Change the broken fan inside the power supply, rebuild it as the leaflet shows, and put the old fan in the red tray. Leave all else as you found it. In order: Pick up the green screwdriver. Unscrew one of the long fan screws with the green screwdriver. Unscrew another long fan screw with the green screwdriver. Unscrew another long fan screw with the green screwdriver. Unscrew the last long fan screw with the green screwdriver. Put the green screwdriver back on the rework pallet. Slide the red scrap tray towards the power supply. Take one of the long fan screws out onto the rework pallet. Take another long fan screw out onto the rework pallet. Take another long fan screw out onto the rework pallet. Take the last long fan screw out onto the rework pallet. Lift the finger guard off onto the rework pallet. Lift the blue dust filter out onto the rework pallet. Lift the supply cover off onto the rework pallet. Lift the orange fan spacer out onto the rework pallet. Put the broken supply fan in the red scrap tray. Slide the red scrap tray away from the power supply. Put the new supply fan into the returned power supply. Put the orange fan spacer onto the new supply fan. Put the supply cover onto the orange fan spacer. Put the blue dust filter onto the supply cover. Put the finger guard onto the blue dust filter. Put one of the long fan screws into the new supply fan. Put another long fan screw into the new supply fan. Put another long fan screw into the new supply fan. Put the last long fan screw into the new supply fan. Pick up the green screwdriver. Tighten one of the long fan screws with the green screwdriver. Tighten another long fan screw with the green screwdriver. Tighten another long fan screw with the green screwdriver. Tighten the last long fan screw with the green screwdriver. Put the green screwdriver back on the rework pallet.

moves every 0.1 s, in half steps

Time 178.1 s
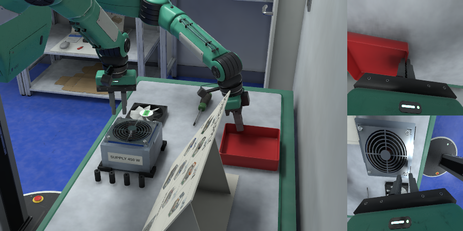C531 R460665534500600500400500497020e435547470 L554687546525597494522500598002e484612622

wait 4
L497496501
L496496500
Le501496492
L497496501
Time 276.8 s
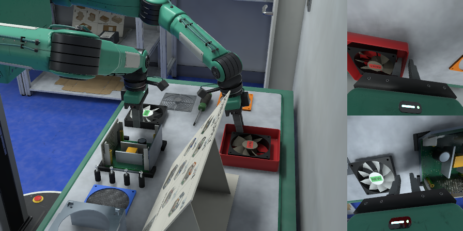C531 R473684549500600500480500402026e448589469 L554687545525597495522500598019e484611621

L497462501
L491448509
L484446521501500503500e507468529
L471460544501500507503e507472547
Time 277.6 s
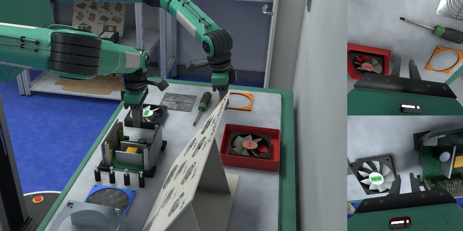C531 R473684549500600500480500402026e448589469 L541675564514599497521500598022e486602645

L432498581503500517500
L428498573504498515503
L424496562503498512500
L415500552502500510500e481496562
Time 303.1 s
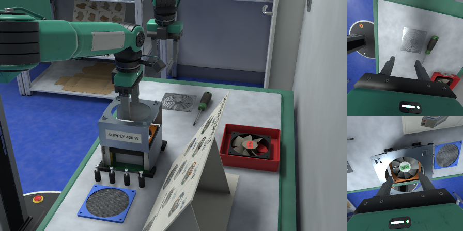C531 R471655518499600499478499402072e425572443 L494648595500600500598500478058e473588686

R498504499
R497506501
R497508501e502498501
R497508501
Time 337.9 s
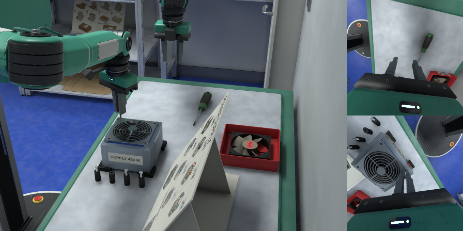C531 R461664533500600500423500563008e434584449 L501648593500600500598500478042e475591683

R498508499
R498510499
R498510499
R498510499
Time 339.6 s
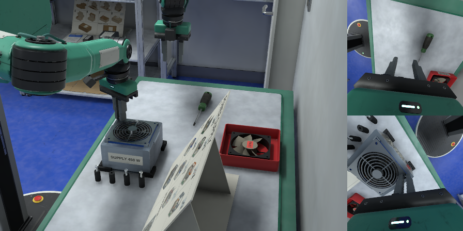C531 R461670534500600500423500563008e434587449 L501648593500600500598500478042e475591683

R501500498501592498500
R501500498500608500500e502506501
R501500498500608500500
R501500498501608498500
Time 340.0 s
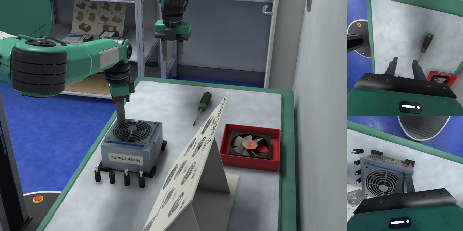C531 R461670533500600500477500597008e434588449 L501648593500600500598500478042e475590683

R500500500503608499500
R500500500503610499500e497510497
R500500500501610498500
R500500500501610498500
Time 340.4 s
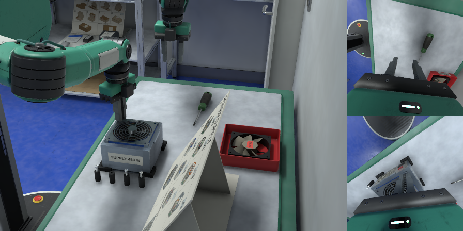C531 R461670533500600500564500577008e434590448 L501649593500600500598500478042e475591683

R500500500503610499500e500504500
R500500500503608499500
R502500501501608498500
R502500501501610498500
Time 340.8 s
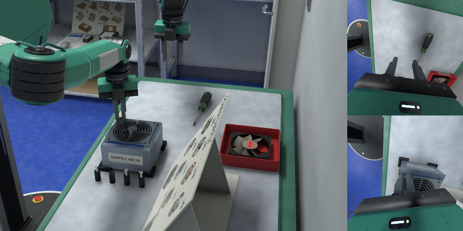C531 R461670533500600500599500516008e434592448 L501648593500600500598500478042e475591683

R502500501501610498500
R502500501502610496500e500506500
R502500501502610496500
R502500501501610498500
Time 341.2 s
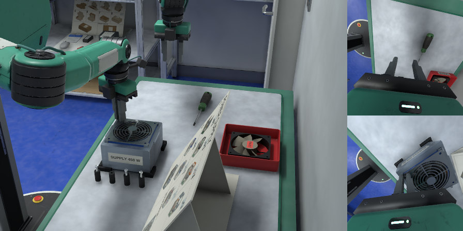C531 R461670533500600499571499430008e434594448 L501648593500600500598500478042e475591683

R503500499503610499500
R503500499503610497500e498508499
R503500499501610498500
R503500499501610498500
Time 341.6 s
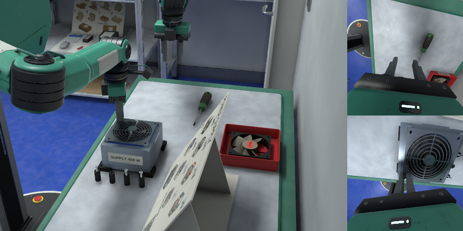C531 R461670533500600499497499400008e433596447 L501648593500600500598500478042e475591683

R503500499501610498500
R503500499501610498500e500510500
R503500497501610498500
R503500497501610498500
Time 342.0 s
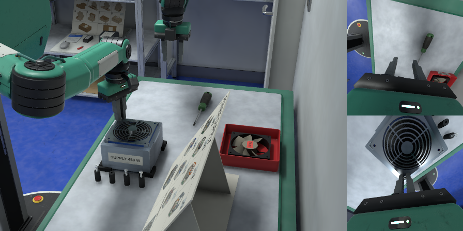C531 R461670534500600499431500428008e433599447 L501648593500600500598500478042e475591683

R503500497501602498500
R503500497501564498500
hold
hold
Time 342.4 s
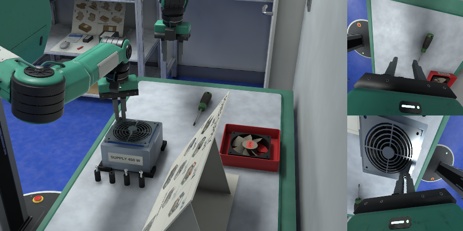C531 R461670534500600500402500479008e433601447 L501648593500600500598500478042e475591683

hold
R498498499500500500500
hold
hold
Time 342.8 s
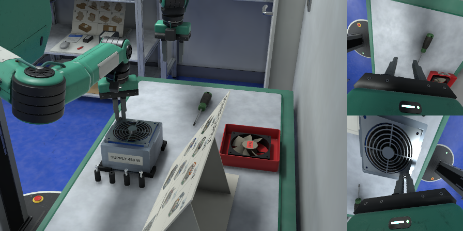C531 R461670534499600500402499479008e433601447 L501648593500600500598500478042e475591683

hold
hold
hold
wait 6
R498498499500500500510
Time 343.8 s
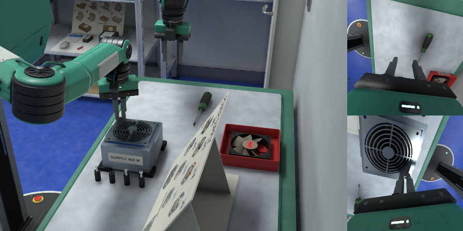C531 R461670534500600500402499479008e433601447 L501648593500600500598500478042e475591683

hold
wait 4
R497496501
R500478496499498497500
R503460488499490497500
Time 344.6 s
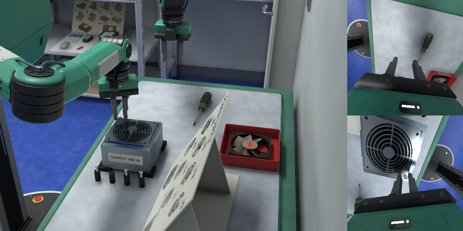C531 R461668533500600500402500478018e432600446 L501648593500600500598500478042e475591683

R512468464500458500500
R522486437500422500500
R526498422498406499500
R528502418498402499500e456488461
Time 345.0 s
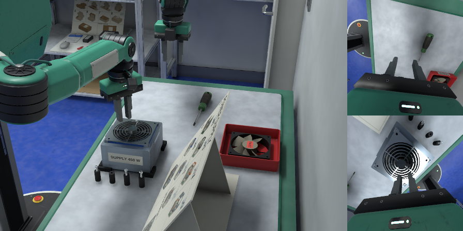C531 R466664521501600500425500434018e425597439 L501648593500600500598500478042e475591683

R527502420498400499500
R527500420498400499500
R526500422498400499500
R527500420498400499500
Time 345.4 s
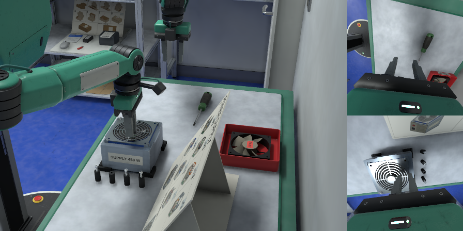C531 R472665504501600500491500400018e415596431 L501648593500600500598500478042e475591683

R527500420498400499500e469496477
R526502424498402499503e474496484
R523520436498418499500e483504490
R514540454498442499500
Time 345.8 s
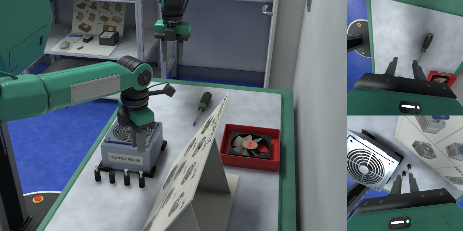C531 R477666489501600500552500415021e408595427 L501648592500600500598500478042e475591683

R508550477498468499500
R501548494
R499530502
R497510501500500500500
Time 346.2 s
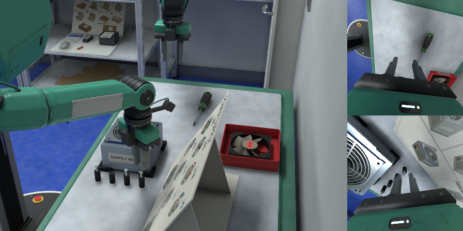C531 R479677484501600500568499427021e408599427 L501648592500600500598500478042e475591683

R497498501
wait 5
R499498502
hold
R499498502
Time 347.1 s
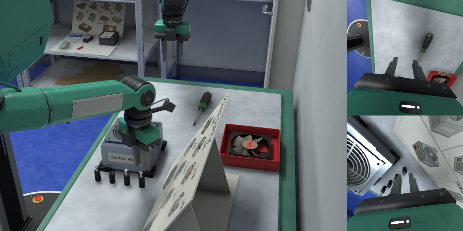C531 R479676484501600500568500427021e408599427 L501648592500600500598500478042e475591683

hold
hold
R497510503
R497520503500500500497
R497524503
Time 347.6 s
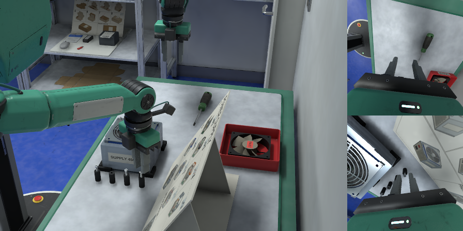C531 R479680485500600500568500427018e409601428 L501648592500600500598500478042e475591683

R497520501
R497510501
R497502501
hold
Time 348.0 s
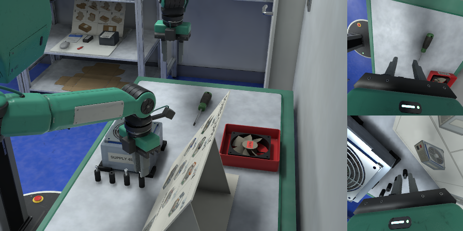C531 R479682485500600500568500427018e409602428 L501648592500600500598500478042e475591683

R498498499500500500482
hold
hold
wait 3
R497474501
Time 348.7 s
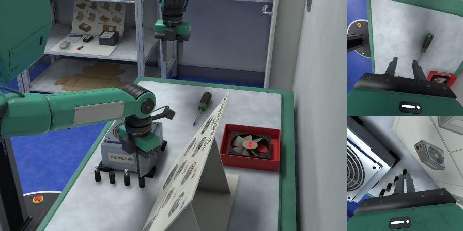C531 R479682484500600500568500427008e409602428 L501648592500600500598500478042e475591683

R497448501
R497430503
R497426503500494500500e501464498
R499438508500468500500
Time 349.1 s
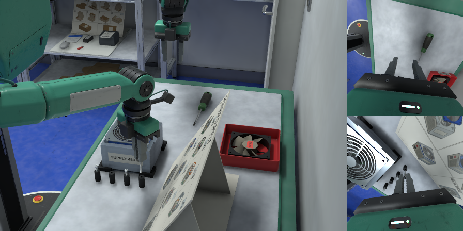C531 R479671485501600500569500427008e407596427 L501648592500600500598500478042e475591683

R500456515497440501500
R503470519498418499500
R502480521500408500500
R499484522499404502500
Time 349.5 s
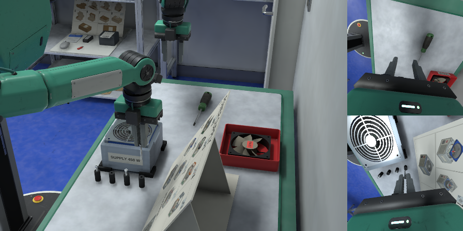C531 R479662488501600500595499469008e409593428 L501648593500600500598500478042e475591683

R499486522497402501500e520490514
R501484522498402499500e516490509
R501484522500402500500e518494513
R501484522500402500500
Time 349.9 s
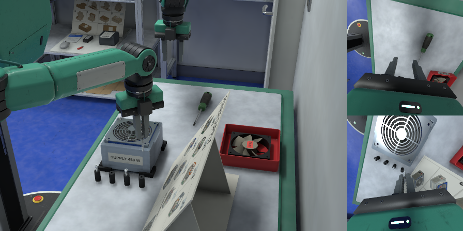C531 R480658492501600500591499542008e412591430 L501648592500600500598500478042e475590683

R499486522499404502500
R501482522497402501500
R501484522498402499500
R500484520500404500500e515490511
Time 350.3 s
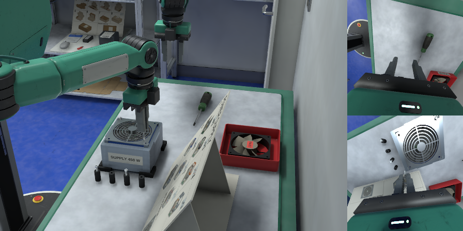C531 R480656497500600500538500592008e415591432 L501648592500600500598500478042e475591683

R500486520500404500500
R500490520498412499500
R499498517498424499500
R500516511500454500500
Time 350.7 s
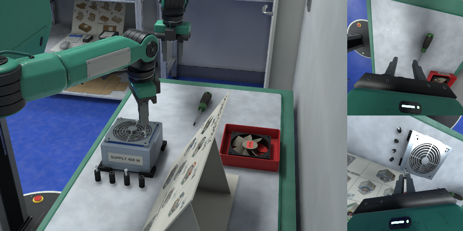C531 R481654502500600500464500593008e418590434 L501648593500600500598500478042e475591683

R498530504500484500500
R497522501
hold
hold
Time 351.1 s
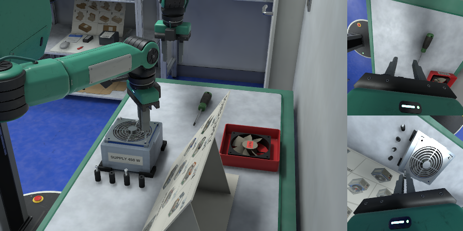C531 R481658502500600500457500590008e419592434 L501648592500600500598500478042e475591683

hold
R498498499500498500500
hold
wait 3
R497500501
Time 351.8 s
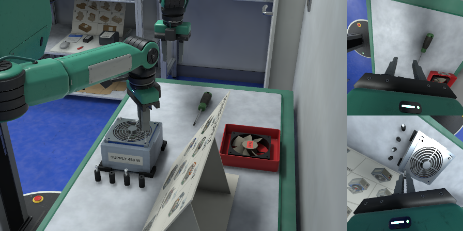C531 R481658502500600500456500590008e419592434 L501648593500600500598500478042e475591683

R497502501
R497504501
R497504501
R498504499
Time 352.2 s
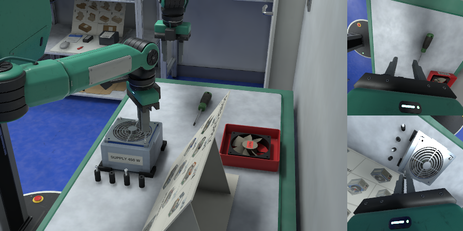C531 R481659502500600500456500590008e419593434 L501648593500600500598500478042e475591683

R498502499
R498502499
R497504501
R497504501
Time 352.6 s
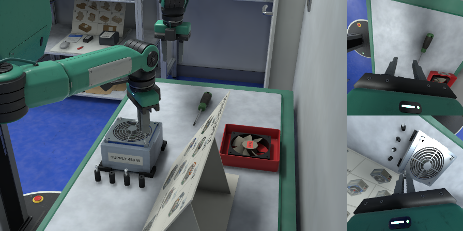C531 R481660502500600500456500590008e419593434 L501648593500600500598500478042e475591683

R497504501
R497506501
R498508499
R498510499
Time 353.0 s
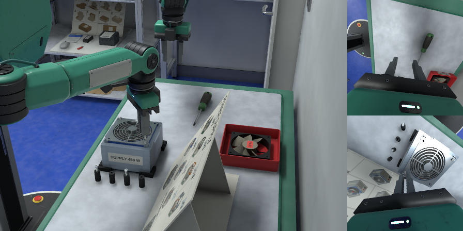C531 R481662502500600500456500590008e419594434 L501648593500600500598500478042e475591683

R497510501
R499508502
R499508502
R498510499
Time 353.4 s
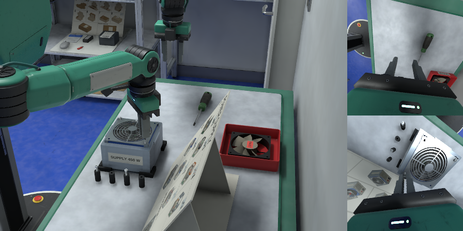C531 R481664502500600500456500590008e419595434 L501648593500600500598500478042e475591683

R498510499
R498508499
R497508501
R497510501e506500505
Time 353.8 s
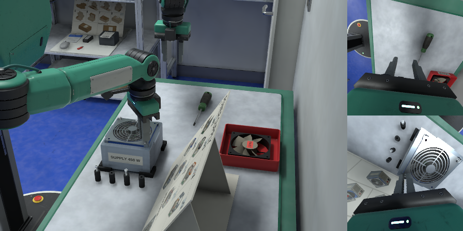C531 R481667502500600500456500590008e419596434 L501648593500600500598500478042e475591683

R497510501
R498508499
R498508499
R497510501
